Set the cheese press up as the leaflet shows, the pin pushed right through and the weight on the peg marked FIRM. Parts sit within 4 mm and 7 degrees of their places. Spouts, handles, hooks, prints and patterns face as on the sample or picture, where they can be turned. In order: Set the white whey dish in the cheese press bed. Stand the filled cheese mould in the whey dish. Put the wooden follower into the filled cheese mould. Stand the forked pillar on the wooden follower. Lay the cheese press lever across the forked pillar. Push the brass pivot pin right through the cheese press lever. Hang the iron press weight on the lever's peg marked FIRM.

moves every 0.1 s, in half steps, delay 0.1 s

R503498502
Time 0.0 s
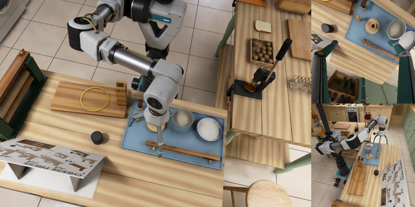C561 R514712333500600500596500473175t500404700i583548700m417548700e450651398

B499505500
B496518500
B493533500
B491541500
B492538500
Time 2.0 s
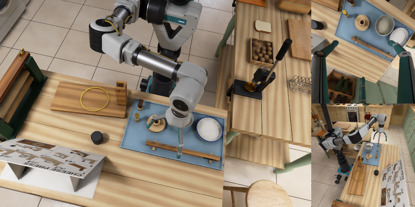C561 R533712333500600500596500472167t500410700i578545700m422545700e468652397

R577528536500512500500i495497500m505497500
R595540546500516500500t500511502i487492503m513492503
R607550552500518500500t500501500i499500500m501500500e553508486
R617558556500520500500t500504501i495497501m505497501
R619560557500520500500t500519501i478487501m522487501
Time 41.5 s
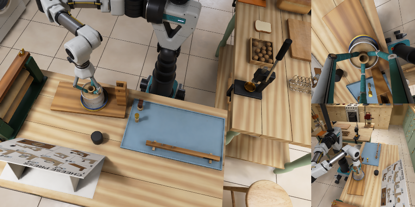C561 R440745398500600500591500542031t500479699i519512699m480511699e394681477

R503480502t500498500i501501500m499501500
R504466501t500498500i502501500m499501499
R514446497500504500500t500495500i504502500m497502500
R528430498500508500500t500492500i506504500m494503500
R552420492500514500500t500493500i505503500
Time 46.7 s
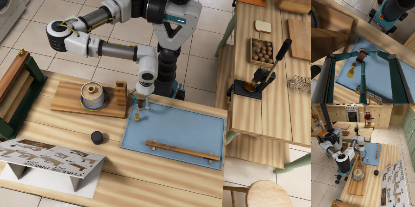C561 R502758388494600501598506479031t500478699i519512699m481511699e421676418

Rt500502499i497498499m502498499
Rt500508498i491494497m507495497
Rt500513496i486491495m511493495
R503492499t500513496m511492496
R503478499t500514496i493491497m508491497
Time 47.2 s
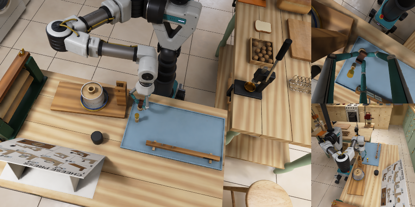C561 R502758388494600501598506479022t500479699i513510698m487510698e421676418

R503456502i496491498m505490497
R504432508t500512496i497490498m504489497
R501410520
R501392534
R492384548502498501500t500514497i498490498m503489498
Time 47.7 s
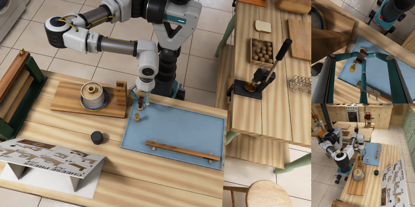C561 R503748389494600500598506479020t500479699i511509697m489508697e421670419

R483382556e477430552
R466386559502496501500e465436568
R449394560t500514496i491494497m509493496e454448585
R427408557502496501500e442472599
R407426550502494501500e432494613
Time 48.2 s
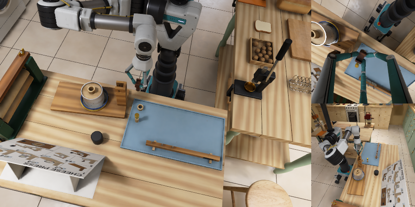C561 R497725400494600500598506481019t500478699i511508697m490508698e416657430

R389448538502494501500e431518618
R378470526502494501500e432538621
R374490513502494501500e438554615
R372508499502494501500e448558607
R375522487501494503500
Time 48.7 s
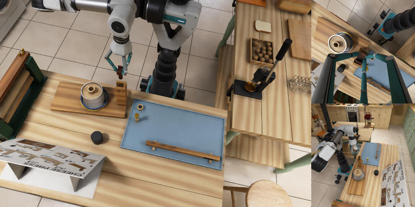C561 R472715407495600500599505485017t500479699i508509697m492509697e400662458

R379534478501494503500
R392542470501494503500
R406542464499494502500
R427538465
R447528471
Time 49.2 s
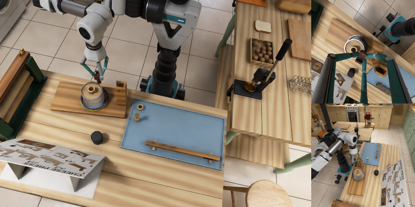C561 R450722402495600501599505489017t500479699i508509697m492509697e396671468

R469518481
R485508490
Ri496492497
hold
hold
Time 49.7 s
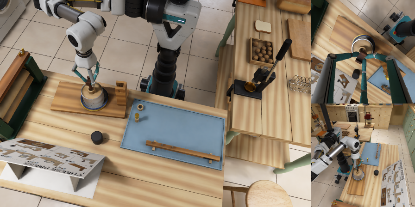C561 R442726398494600500599506490017t500479699i508509697m492509697e395674470

hold
R503498502499498502500
R502500504499496502500
R501502503501494503500
R501506503
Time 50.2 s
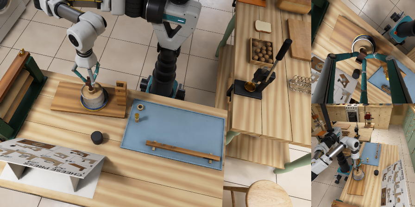C561 R442726398494600500599506491017t500479699i508509697m492509697e395674471

R501508503
R503510502500498500500
R503510502
R503510502
R502512501
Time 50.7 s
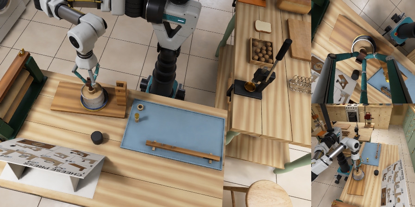C561 R442729398493600500600507493017t500479699i508509697m492509697e395675471

R502512501
R502512501
R504510501
R504510501
R504510501
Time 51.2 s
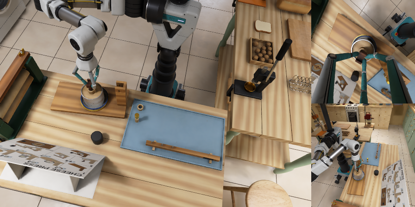C561 R442731398493600500600507493017t500479699i508509697m492509697e395676471

R503512502
R503510502
R502508501
R503506499
hold
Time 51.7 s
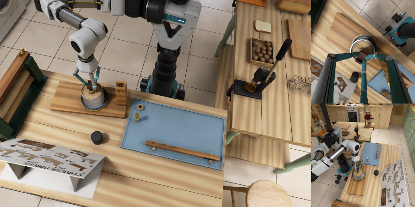C561 R442734398493600500600507493017t500479699i508509697m492509697e395677471

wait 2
Rt500507498i497496499m503496499
R503496502t500501500i500500501m500500501
R503494502t500499500i501500500m499500500
R503490502t500498500i502500500m498500500
R502480501t500498500i502501500m498501500
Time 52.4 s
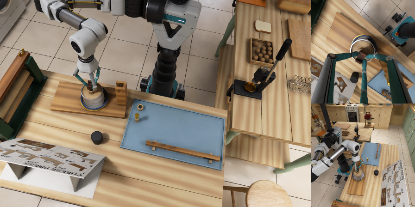C561 R442734398493600500600507493020t500477699i508510697m492510697e395677471

R506466499t500498500i503501500m497501500
R516454494500496500500t500492500i512505501m488505501e505478486
R532448485500490500500t500487500i518507502m482507502
R554448471500482500500t500484500i521509502m479509502
R574450459500476500500t500484500i519509501m481509501
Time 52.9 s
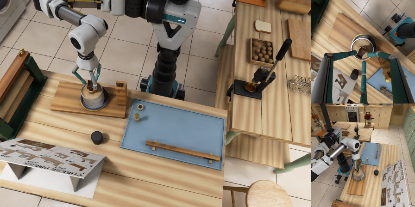C561 R445727397493600500600507496049t500465699i524516699m476516699e396673467

R595454446501470498500t500483500i517509500m483509500
R608460438501464498500t500484500i516508500m484508500e540466392
R617472435501460498500t500491500e547470389
R620482432499460497500t500498500e553476391
R621494433499460497500e557486391
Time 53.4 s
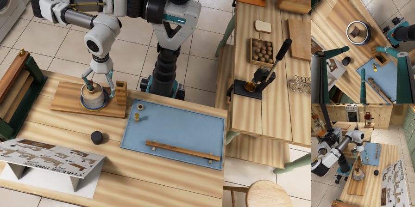C561 R462719386494600499598506517100t500442700i548528699m452528699e403667448

R620504432499460497500e561492397
R620512432499460497500e566500400
R620516432499460497500e571504403
R618524433499460497500e576512407
R618528433499460497500e581516410
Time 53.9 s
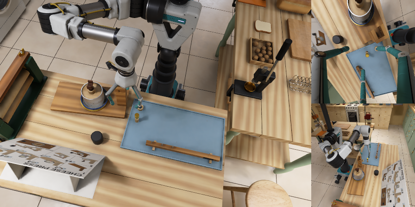C561 R489721370496600499588504547101t500442700i549528699m451528699e421664421

R616532434499462497500e585520415
R616538437499462497500e589522420
R615540435499462497500e589524427
R613544437498462499500
R612548436500462500500
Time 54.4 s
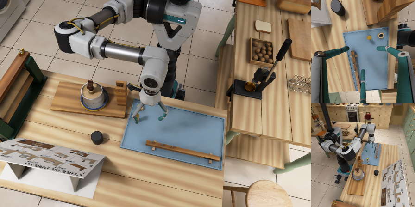C561 R510728357498600499574502567101t500442700i549528699m451528699e436667407

R612550436500462500500
R610552435499464497500
R611554438499464497500e604534455
R608558438499464497500e610532459
R607560440498464499500
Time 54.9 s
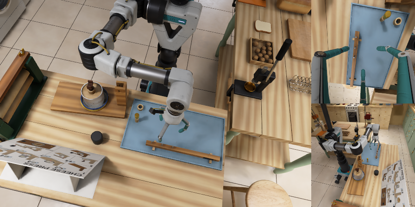C561 R536740343499600500551501586101t500442700i549528699m451528699e463675393

R606562441498464499500
R603564442498466499500
R594560448500468500500
R580554453498474499500
R561544467498480499500
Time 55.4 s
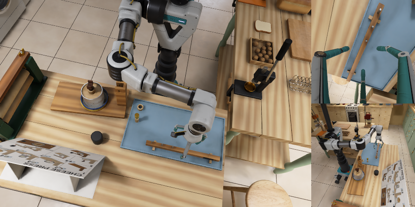C561 R556753330499600501528499596101t500442700i549528699m451528699e488683388

R543534476498486499500
hold
R512508496
hold
hold
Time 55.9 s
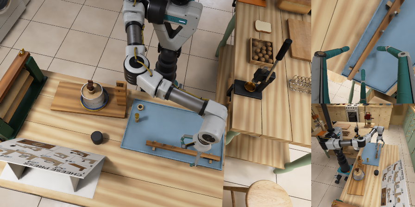C561 R563758326500600501520499598101t500442700i549528699m451528699e496686389

hold
R500506500
R498516499
R498524499
R500526500e504510501
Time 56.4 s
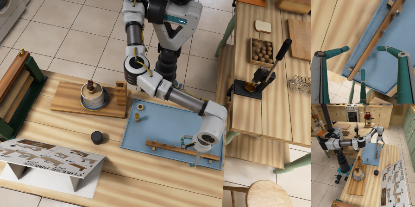C561 R563761326500600500520500598101t500442700i549528699m451528699e496687389

R500526500
R502522501
R502516501
hold
hold
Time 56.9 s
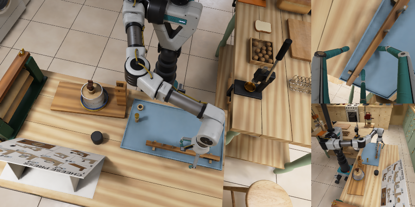C561 R563765326500600500520500598101t500442700i549528699m451528699e496689389

hold
hold
hold
hold
R498498503
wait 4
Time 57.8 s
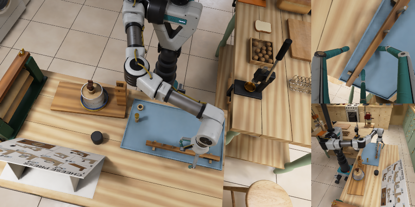C561 R563765326500600500520500598101t500442700i549528699m451528699e496689389

Rt500516500i491495500m509495500
Rt500511501
Rt500512500
Rt500511500i496498500
Rt500511500i498499500
Rt500510500i500499500
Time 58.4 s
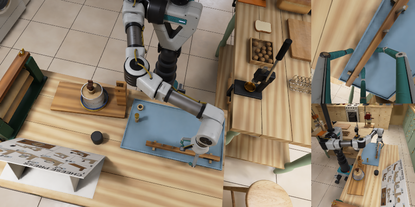C561 R563765326500600500520500598077t500460700i541524699m459524699e496689389

Rt500510500
Rt500510500
Rt500510500
Rt500510499
Rt500510499
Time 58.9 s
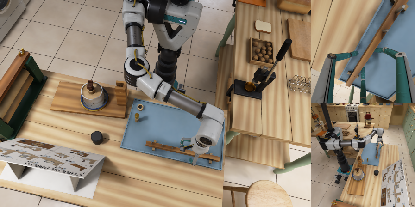C561 R563765326500600500520500598064t500478700i541523699m459524699e496689389

Rt500510499i500501500
Rt500510499
Rt500510498
Rt500511497
Rt500512497i500499500
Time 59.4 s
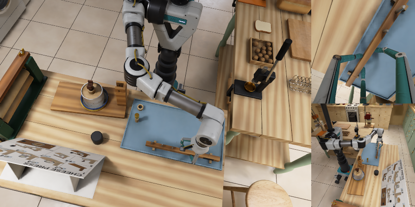C561 R563765326500600500520500598054t500493698i540524699m460524699e496689389

Rt500512496m500498500
Rt500513495i501495500m499495500
Rt500514494i501491500m499491500
R502490501t500515494i500488500m500488500
R502478501t500515493i499486500m501487499
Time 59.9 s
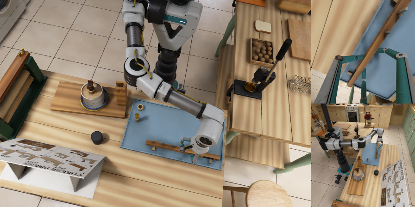C561 R563765326500600500520500598053t500499697i541527700m459527700e496689389

R498466503
R488458511
R472454520
R451454532
R431450545500498500500e402472505
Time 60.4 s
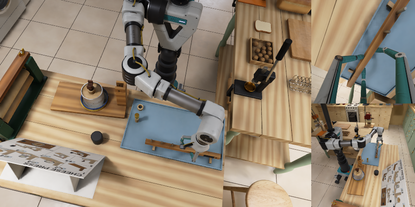C561 R561760327500600500521500598053t500498698i541525700m459526700e492686388

R411448555e384470510
R399444562500496500500e373468519
R395444564
R394444566502496501500
R394446566502496501500
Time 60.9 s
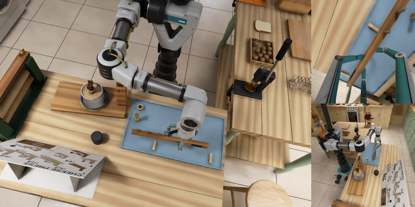C561 R541748338500600499519501598053t500498698i541525700m459526700e463679392

R394444566
R393446567502496501500e389474552
R394448566e397476555
R394448566e399474562
R394450566502498501500e404482565
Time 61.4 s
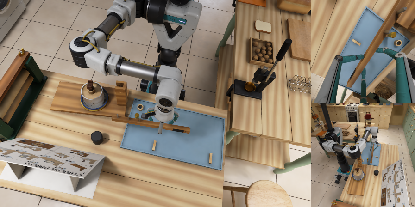C561 R519738351500600499516501599053t500498698i541525700m459526700e440674403

R394450566502496501500e403482574
R393452567e407484579
R393452567502496501500e411486584
R393454567e416492588
R393454567502496501500e418492594
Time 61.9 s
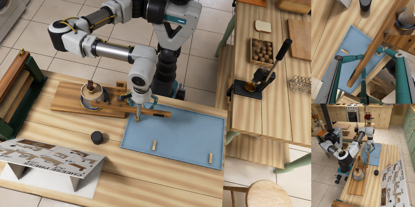C561 R496728365500600499514501599053t500498698i541525700m459526700e420671420

R392456566e422494599
R393458567502496501500e431494601
R392460566e436498604
R390462568502496501500e439502611
R390468568
